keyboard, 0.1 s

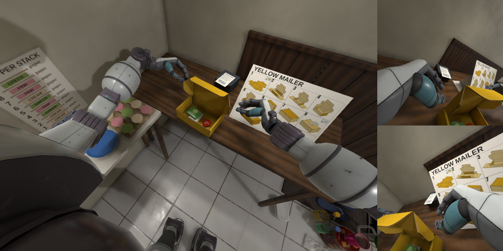R 255 568 471, -69 50 52, 61 2 79, 13, tips 21 41 153, 30 74 154, 6 75 154. L -29 564 686, 68 50 -53, -61 -2 -80, 13, tips 21 -41 153, 30 -75 155, 6 -75 154. Base. Camera 1521, 0 84 54, 100 0 0

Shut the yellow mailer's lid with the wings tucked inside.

L> x1
